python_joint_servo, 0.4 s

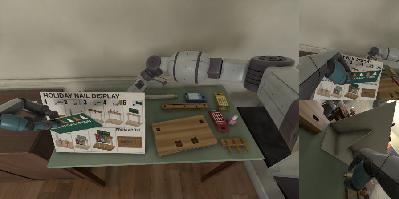R joints 88 48 -85 90 130 -55 -121, 690 -104 843, 31 45 -84, -64 75 17, 19, tips 21 31 153, 23 85 155, 9 54 93. L joints 39 79 -23 137 83 -37 54, 511 165 1061, -14 -72 -68, -98 18 1, 0, tips 22 -51 153, 25 -69 154, 9 -56 79. Torso joints 474. Base. Camera 191 -30 1431, 60 -25 -76, -38 -92 0
right.servo_j([1.544, 0.845, -1.477, 1.574, 2.265, -0.963, -2.116])
right.gripper.move(0.019)
right.move_thumb(0.021, 0.031, 0.153)
right.move_index(0.023, 0.085, 0.155)
right.move_middle(0.009, 0.054, 0.093)
left.servo_j([0.688, 1.376, -0.410, 2.394, 1.450, -0.637, 0.945])
left.gripper.move(0.000)
left.move_thumb(0.022, -0.051, 0.153)
left.move_index(0.025, -0.069, 0.154)
left.move_middle(0.009, -0.056, 0.079)
torso.move(0.474)
base.move(0.000, 0.000, 0.000)

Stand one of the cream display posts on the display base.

right.servo_j([1.551, 0.690, -1.438, 1.444, 2.292, -1.135, -2.354])
right.gripper.move(0.018)
right.move_index(0.023, 0.085, 0.154)
right.move_middle(0.009, 0.054, 0.092)
left.servo_j([0.688, 1.379, -0.407, 2.395, 1.453, -0.634, 0.946])
left.move_thumb(0.023, -0.061, 0.150)
left.move_index(0.026, -0.060, 0.151)
torso.move(0.473)
